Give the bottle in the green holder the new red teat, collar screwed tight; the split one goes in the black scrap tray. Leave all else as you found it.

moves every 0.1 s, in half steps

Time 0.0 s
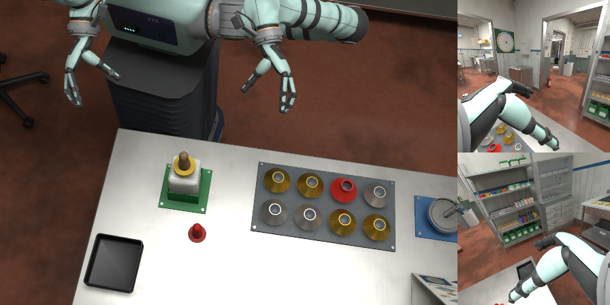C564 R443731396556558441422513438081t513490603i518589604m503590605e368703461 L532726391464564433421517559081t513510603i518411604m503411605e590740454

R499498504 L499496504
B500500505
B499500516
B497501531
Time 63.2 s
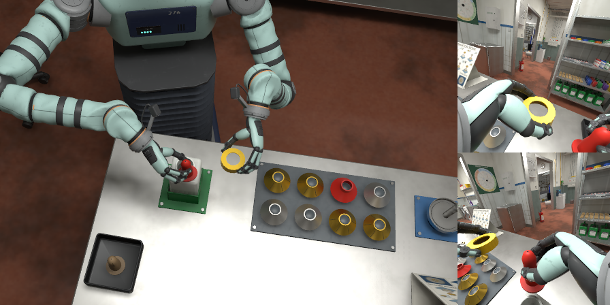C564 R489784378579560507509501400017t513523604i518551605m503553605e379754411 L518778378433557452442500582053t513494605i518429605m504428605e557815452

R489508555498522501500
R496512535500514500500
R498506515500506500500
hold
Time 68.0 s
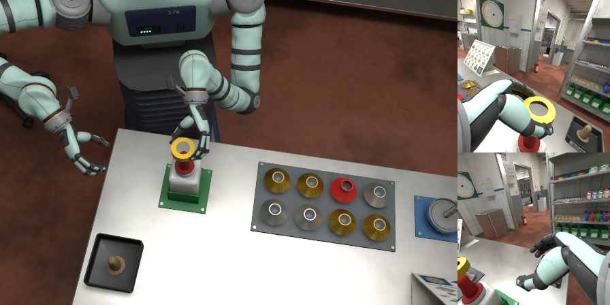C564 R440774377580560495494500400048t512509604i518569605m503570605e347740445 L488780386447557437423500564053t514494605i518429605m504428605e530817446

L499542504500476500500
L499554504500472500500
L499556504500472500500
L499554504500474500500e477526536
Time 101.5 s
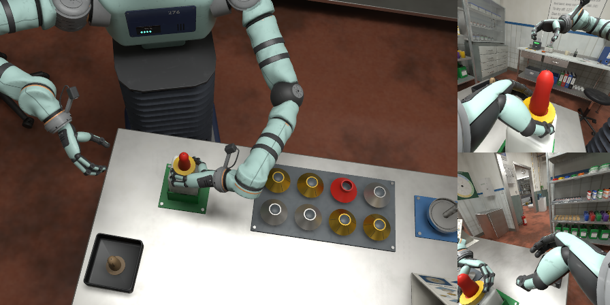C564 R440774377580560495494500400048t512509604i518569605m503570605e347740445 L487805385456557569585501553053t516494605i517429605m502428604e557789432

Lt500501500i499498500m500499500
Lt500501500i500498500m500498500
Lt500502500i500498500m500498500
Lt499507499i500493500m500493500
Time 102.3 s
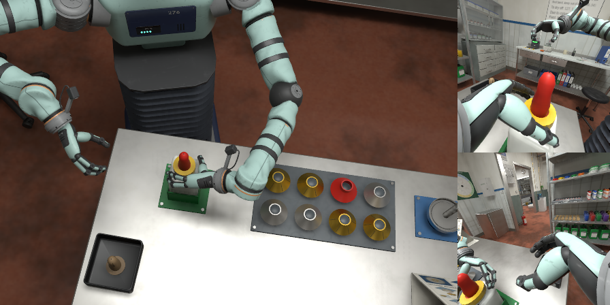C564 R440774377580560495494500400048t512509604i518569605m503570605e346740445 L488803384458557570586500551081t514509604i517414605m503412605e556787431

L522444475t499500500i500499500e476476482
L533434478500496500500e490474486
L546434494500488500500
L560438513500482500500
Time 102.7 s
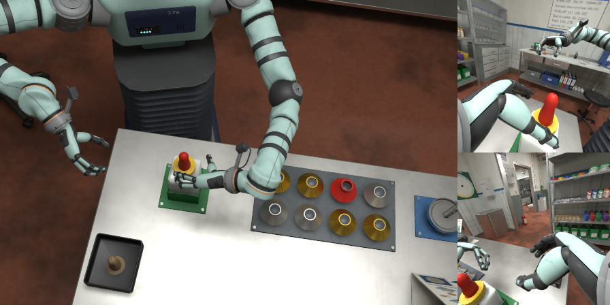C564 R440774377580560495494500400048t512509604i518569605m503570605e347741445 L495790379455557569583499555081t513509604i517413605m503412605e557782429

L571444529500478500500
L574448536501476502500
L570450538501476502500
L560456534500478500500
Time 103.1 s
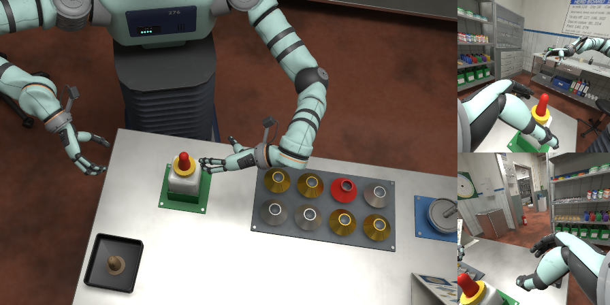C564 R441774377580560495494500400048t512509604i518569605m503570605e346741445 L510779386443558559572500570081t513509604i517413605m503412605e575781440

L547466525500484500500
L532476517501490502500
L515488508
L503494503500500500500
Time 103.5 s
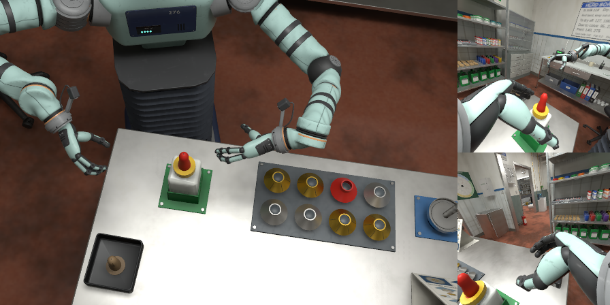C564 R441774377580560495494500400048t512509604i518569605m503570605e347741445 L517774390438557553565500576081t513509604i517413605m503412605e582780447

hold
L499498502
hold
hold
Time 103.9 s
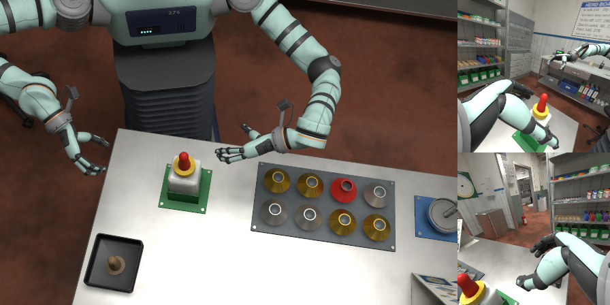C564 R440774377580560495494500400048t512509604i518569605m503570605e347741445 L517774389438557553565500576081t513509604i517413605m503412605e582780447

hold
hold
hold
hold
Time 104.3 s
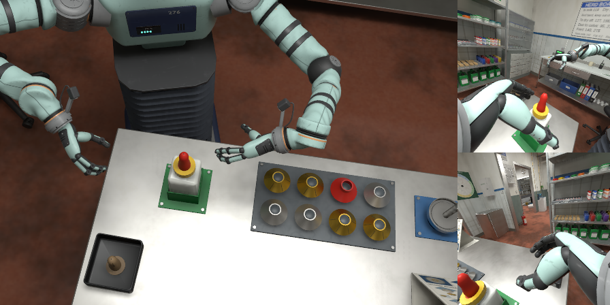C564 R441774377580560495494500400048t512509604i518569605m503570605e347741445 L517774389438557554565500576081t513509604i517413605m503412605e582780447

done
